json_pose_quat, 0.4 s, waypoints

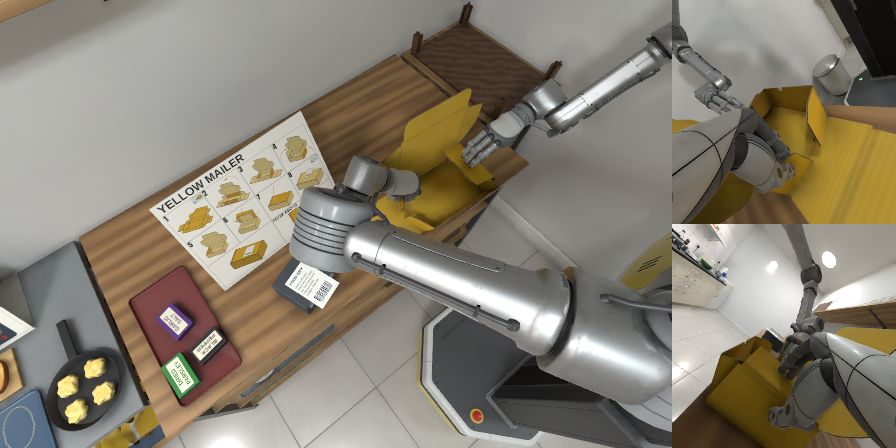R 515 -145 84, 11 54 -83, -1 84 54, 51, tips 13 18 134, 25 84 135, 7 84 135, -11 84 132. L 563 88 53, 19 -17 -97, 50 86 -5, 0, tips 17 -42 133, 23 -56 135, 7 -54 134, -11 -52 129. Base. Camera 258 496 916, 37 -22 -90, -59 -80 -5
{"right": {"position": [0.515, -0.145, 0.084], "rotation": [0.056, 0.010, 0.957, 0.283], "gripper": 0.051, "thumb": [0.013, 0.018, 0.134], "index": [0.025, 0.084, 0.135], "middle": [0.007, 0.084, 0.135], "ring": [-0.011, 0.084, 0.132]}, "left": {"position": [0.563, 0.088, 0.053], "rotation": [0.114, 0.256, 0.958, -0.057], "gripper": 0.000, "thumb": [0.017, -0.042, 0.133], "index": [0.023, -0.056, 0.135], "middle": [0.007, -0.054, 0.134], "ring": [-0.011, -0.052, 0.129]}, "base": [0.000, 0.000, 0.000]}

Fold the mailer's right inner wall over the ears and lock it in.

{"right": {"position": [0.515, -0.142, 0.078], "rotation": [0.057, 0.010, 0.970, 0.237], "gripper": 0.050, "thumb": [0.013, 0.017, 0.134], "index": [0.025, 0.085, 0.136], "middle": [0.006, 0.084, 0.135], "ring": [-0.011, 0.085, 0.132]}, "left": {"position": [0.564, 0.089, 0.049], "rotation": [0.112, 0.253, 0.959, -0.058], "thumb": [0.012, -0.068, 0.122], "index": [0.021, -0.040, 0.127], "middle": [0.006, -0.047, 0.130], "ring": [-0.011, -0.050, 0.128]}, "base": [0.000, 0.000, -0.001]}
